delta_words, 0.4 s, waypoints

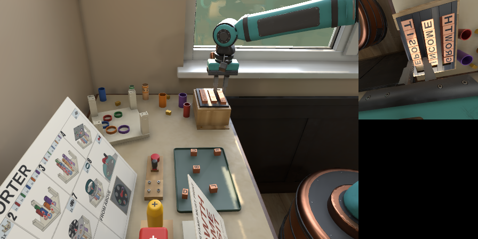R 174 469 906, 0 100 1, -100 0 -6, 24. Camera 572, 2 56 83, 100 -3 0

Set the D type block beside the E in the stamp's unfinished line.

R left 19 up 31 near 57 ccw 10
